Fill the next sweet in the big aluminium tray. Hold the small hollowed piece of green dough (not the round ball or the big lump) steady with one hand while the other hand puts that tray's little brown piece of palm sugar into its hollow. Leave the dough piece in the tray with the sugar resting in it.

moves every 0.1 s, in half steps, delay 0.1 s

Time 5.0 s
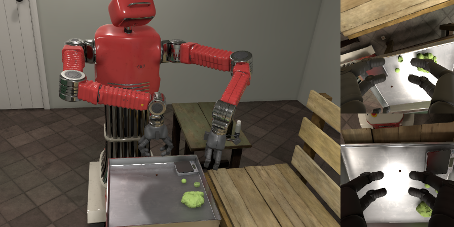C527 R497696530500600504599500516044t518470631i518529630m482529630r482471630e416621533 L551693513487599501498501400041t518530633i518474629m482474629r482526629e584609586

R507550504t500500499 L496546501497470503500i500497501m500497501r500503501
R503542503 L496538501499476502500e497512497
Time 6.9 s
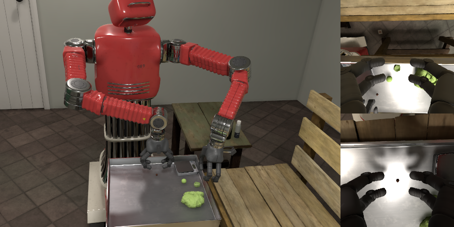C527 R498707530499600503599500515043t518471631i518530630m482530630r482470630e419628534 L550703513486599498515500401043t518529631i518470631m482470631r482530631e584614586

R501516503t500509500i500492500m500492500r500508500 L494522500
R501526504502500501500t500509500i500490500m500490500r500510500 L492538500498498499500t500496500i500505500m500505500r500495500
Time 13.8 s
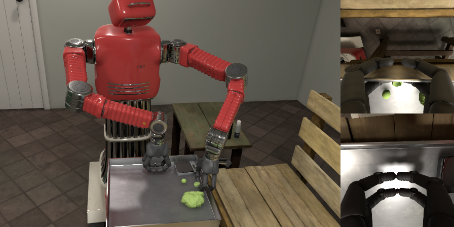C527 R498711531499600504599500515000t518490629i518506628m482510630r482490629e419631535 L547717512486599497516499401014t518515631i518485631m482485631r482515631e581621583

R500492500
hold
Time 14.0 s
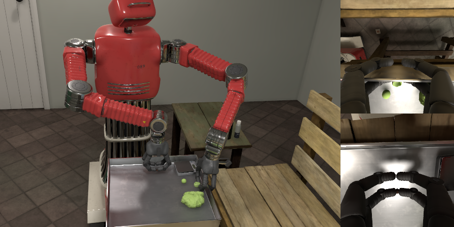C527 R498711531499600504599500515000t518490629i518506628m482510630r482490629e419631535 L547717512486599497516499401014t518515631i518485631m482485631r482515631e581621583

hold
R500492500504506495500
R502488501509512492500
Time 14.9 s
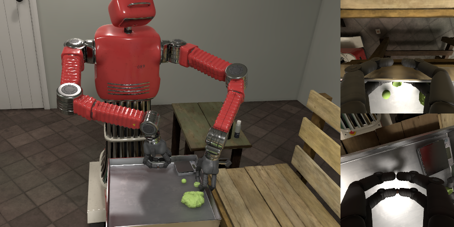C527 R502703529522595524597482482000t518490629i518506628m482510630r482490629e409635534 L547717512486599497516499401014t518515631i518485631m482485631r482515631e581621583

R536478480529538475500
R537482476529540475500
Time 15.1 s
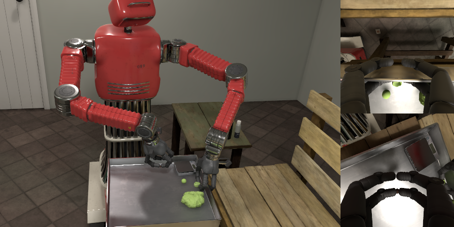C527 R506701527534589530591477467000t518490629i518506628m482510630r482490629e408638535 L547717512486599497516499401014t518515631i518485631m482485631r482515631e581621583

R537486474529540475500
R537492474529540475500
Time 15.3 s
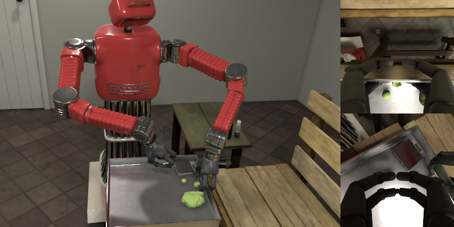C527 R510699525546583533583473451000t518490629i518506628m482510630r482490629e407642536 L547717512486599497516499401014t518515631i518485631m482485631r482515631e581621583

R537496476528538477500
R536498478528538477500
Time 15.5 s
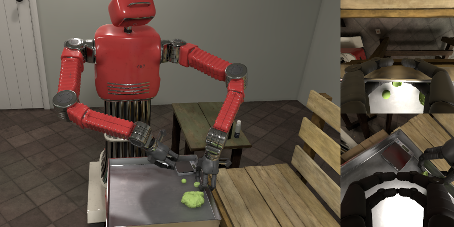C527 R514698522557575534573473437000t518490629i518506628m482510630r482490629e407646537 L547717512486599497516499401014t518515631i518485631m482485631r482515631e581621583

R536500478529538475500
R536502478529540475500e498542520
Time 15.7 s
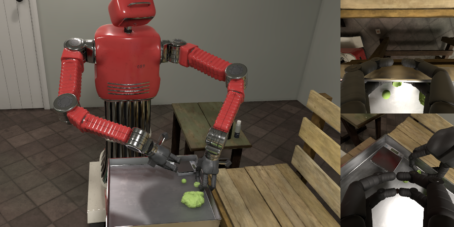C527 R520698518570564532558475423000t518490629i518506628m482510630r482490629e407651540 L547717512486599497516499401014t518515631i518485631m482485631r482515631e581621583

R536506480529540475500e500542521
R535506482528540477500
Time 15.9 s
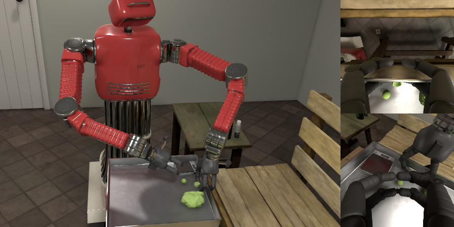C527 R523698516577557529548478415000t518490629i518506628m482510630r482490629e407655542 L547717512486599497516499401014t518515631i518485631m482485631r482515631e581621583

R533510483528538477500
R534510485529538475500
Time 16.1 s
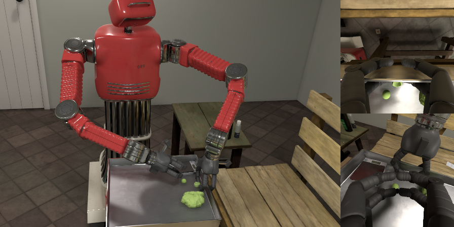C527 R527699514585547523534484407000t518490629i518506628m482510630r482490629e408659545 L547717512486599497516499401014t518515631i518485631m482485631r482515631e581621583

R531514489524534478500
R528514492520528483500
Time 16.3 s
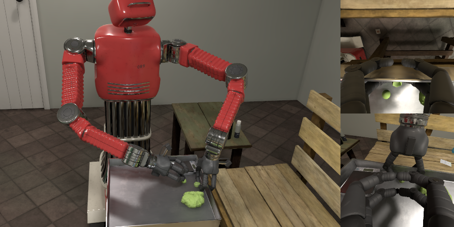C527 R530701513591538516520492402000t518490629i518506628m482510630r482490629e409665548 L547717512486599497516499401014t518515631i518485631m482485631r482515631e581621583

R526514496514520488500
R526516498509514492500
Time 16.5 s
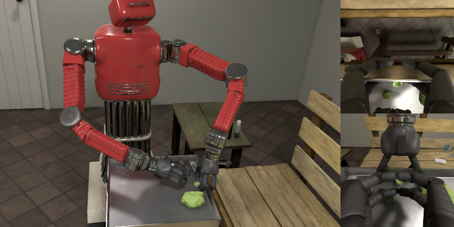C527 R533702511594532510511498401000t518490629i518506628m482510630r482490629e411668551 L547717512486599497516499401014t518515631i518485631m482485631r482515631e581621583

R527514500504508495500
R529510503
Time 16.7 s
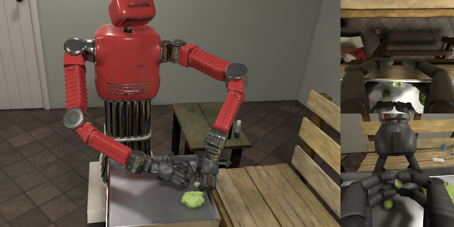C527 R536704511595529507507500400000t518490629i518506628m482510630r482490629e415669553 L547717512486599497516499401014t518515631i518485631m482485631r482515631e581621583

R528508505
R524506503
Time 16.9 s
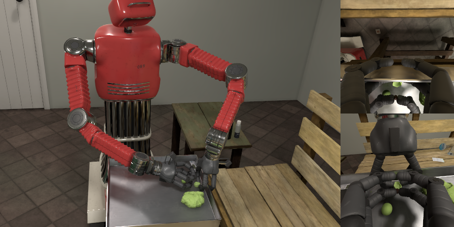C527 R540706511596529506507500400000t518490629i518506628m482510630r482490629e419669554 L547717512486599497516499401014t518515631i518485631m482485631r482515631e581621583

R518506502
R514504502
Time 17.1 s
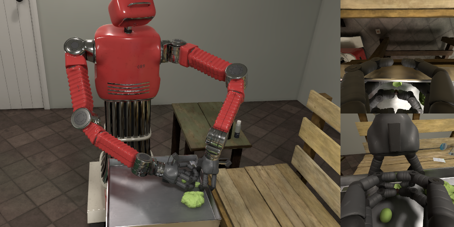C527 R542707511596529506507500400000t518490629i518506628m482510630r482490629e422669555 L547717512486599497516499401014t518515631i518485631m482485631r482515631e581621583

R508502502
R503498503
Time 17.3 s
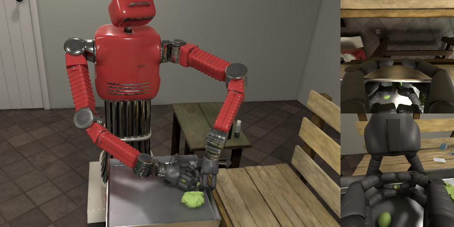C527 R543707511596529506507500400000t518490629i518506628m482510630r482490629e423668556 L547717512486599497516499401014t518515631i518485631m482485631r482515631e581621583

Rt500502500i500498500m500495498r500505498
hold
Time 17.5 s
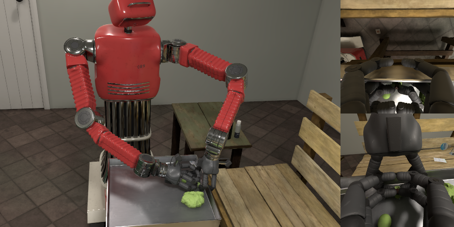C527 R543707512596529506506500400000t518491629i518506628m482510630r482491630e423668556 L547717512486599497516499401014t518515631i518485631m482485631r482515631e581621583

Ri500499500
Rt500499500i500501500m500497499r500503499
Rt500497501i500505501m500501500r500499500
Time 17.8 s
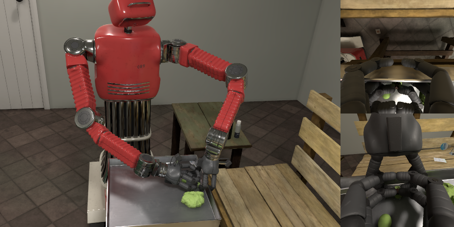C527 R543707512596529506506500400000t518491629i518506628m482510630r482491630e423668556 L547717512486599497516499401014t518515631i518485631m482485631r482515631e581621583

Rt500496501i500507502m500503501r500497501
Rr500496501
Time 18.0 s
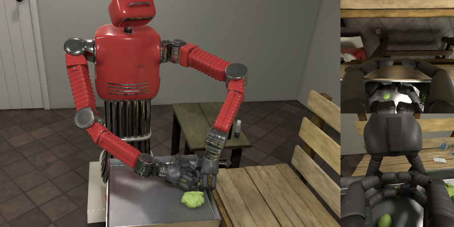C527 R543707512596529506506500400004t518489630i518509629m482511630r482489630e423668556 L547717512486599497516499401014t518515631i518485631m482485631r482515631e581621583

Rm500503500
R497496501m500501500
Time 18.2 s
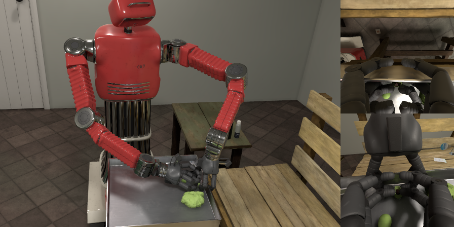C527 R543707512596529506506500400009t518488630i518512630m482512631r482487631e423668556 L547717512486599497516499401014t518515631i518485631m482485631r482515631e581621583

R490492499
R479488500
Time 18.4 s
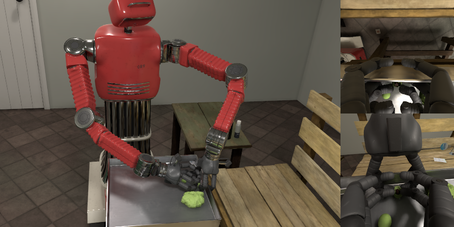C527 R542707511596529506506500400009t518487630i518513630m482513631r482487631e422669555 L547717512486599497516499401014t518515631i518485631m482485631r482515631e581621583

R465476499
R450464499e430496476 Lt500502500i500498500m500498500r500501500
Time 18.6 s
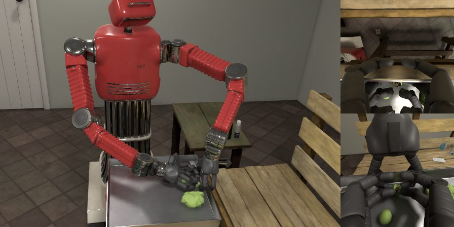C527 R539705511596529506506500400009t518487630i518513630m482513631r482487631e417669554 L547717512486599497516499401014t518515631i518485631m482485631r482515631e581621583

R444450497 Lt500505500i500495500m500495500r500505500
R442442497 Lt500506500i500494500m500494500r500506500
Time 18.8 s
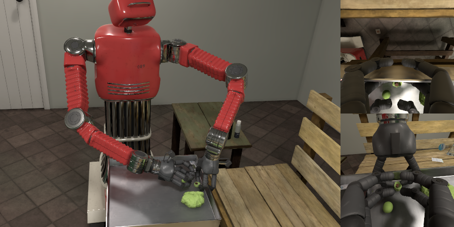C527 R533701511596529506506500400009t518487630i518513630m482513631r482487631e409668551 L547717512486599497516499401017t518517631i518483631m482483631r482516631e581621583

R448436498
R451434497 L500494500
